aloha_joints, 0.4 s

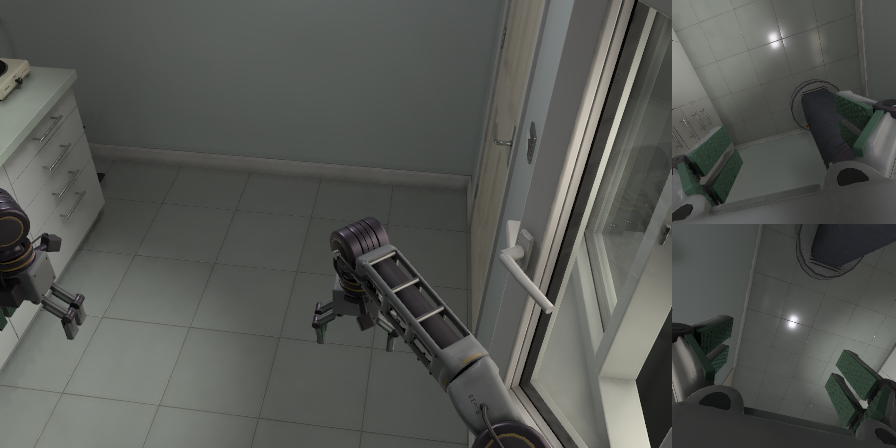R joints 128 47 -111 91 -65 97 -139, 577 -257 1339, 0 0 -100, 0 100 0, 112. L joints -16 133 45 104 136 -97 41, 451 256 1437, 0 0 -100, 0 -100 0, 112. Torso joints 478. Camera -206 -329 2303, 74 10 -66, 14 -99 0
[-0.272, 2.329, 0.780, 1.819, 2.375, -1.698, 0.711, 1.00, 2.240, 0.817, -1.944, 1.586, -1.128, 1.698, -2.430, 1.00, 0.478]

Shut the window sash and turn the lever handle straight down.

[-0.271, 2.329, 0.780, 1.821, 2.376, -1.698, 0.712, 1.00, 2.256, 0.826, -1.940, 1.600, -1.140, 1.682, -2.363, 1.00, 0.478]
